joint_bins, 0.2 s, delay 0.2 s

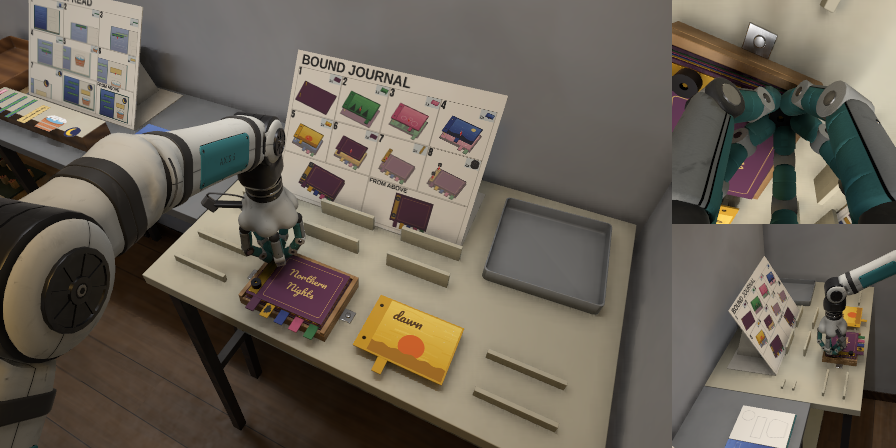R joints -37 48 70 0 62 43, 594 403 51, 0 1 -100, 99 -11 0, 14, tips 0 -17 147, 11 -7 145, 8 11 145, -9 13 146, -17 -1 146. Torso joints 579. Base. Camera 346 -121 703, 41 56 -72, 78 -62 -3

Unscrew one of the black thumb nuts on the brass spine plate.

128 128 128 127 128 49 0 128 128 128 127 130 127 127 127 127 127 128 128 127 128 128 128 128 128 128
